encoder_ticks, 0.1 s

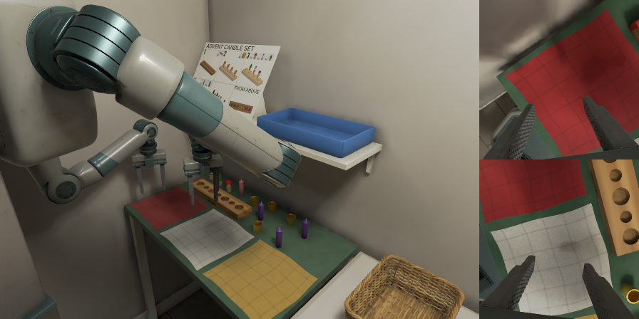R joints 45 31 -77 109 50 -88 26, 482 -108 133, 3 5 -100, 73 -68 -1, 75. L joints 9 -2 -11 104 -3 -112 58, 495 167 96, 3 5 -100, 73 -68 -1, 75. Torso joints 915. Base. Camera -255 -688 705, 79 46 -41, 50 -86 0
2565,2403,1176,3290,2617,1047,2346,75,2152,2029,1917,3230,2015,772,2702,75,915,0,0,2048

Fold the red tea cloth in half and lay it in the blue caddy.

2575,2366,1142,3250,2609,1080,2242,68,2176,1993,1943,3186,1968,790,2785,68,915,0,0,2048
